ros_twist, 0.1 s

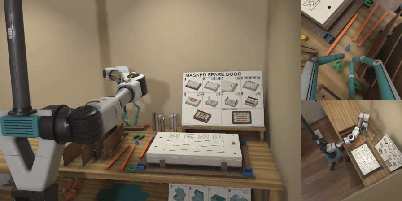R 660 -155 100, -35 -20 -91, -13 98 -17, 17, tips 0 -31 199, 6 4 200, -6 3 200. Base. Camera -780 -635 609, 94 23 -25, 22 -97 -6

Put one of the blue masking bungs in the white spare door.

twist: {linear: {x: -0.079, y: -0.070, z: -0.111}, angular: {x: 0.26, y: 0.56, z: 0.24}}
gripper: {position: 0.017}
thumb: {thumb_x: 0.000, thumb_y: 0.000, thumb_z: 0.000}
index: {index_x: 0.000, index_y: 0.000, index_z: 0.000}
middle: {middle_x: 0.000, middle_y: 0.000, middle_z: 0.000}
cmd_vel: {linear: {x: 0.000, y: 0.000}, angular: {z: 0.00}}
